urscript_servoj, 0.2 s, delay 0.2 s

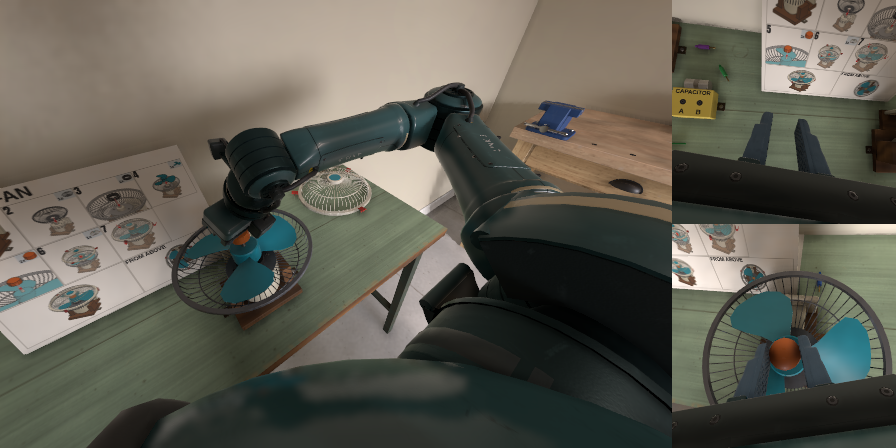R joints 96 44 -90 130 -117 78 71, 441 -95 207, 54 17 -82, 32 -95 1, 33. L joints 76 69 -56 119 -105 86 38, 484 296 267, 54 -8 -84, -14 -99 0, 27. Torso joints 374. Base. Head -38 43. Camera 94 -51 507, 57 -45 -69, -62 -78 0
servoj([1.6708, 0.7652, -1.5674, 2.2629, -2.0389, 1.3637, 1.2335]) # right
rq_move(179) # right
servoj([1.3339, 1.2017, -0.9709, 2.0764, -1.8322, 1.4944, 0.6698]) # left
rq_move(193) # left
set_torso([0.374])
set_base([0.000, 0.000, 0.0000])
set_head([-0.6717, 0.7576])

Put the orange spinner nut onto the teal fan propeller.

servoj([1.6429, 0.7667, -1.5846, 2.2658, -2.0794, 1.3502, 1.2424]) # right
rq_move(210) # right
servoj([1.3335, 1.2009, -0.9713, 2.0747, -1.8325, 1.4940, 0.6689]) # left
set_base([0.000, 0.000, 0.0001])
set_head([-0.6688, 0.7563])
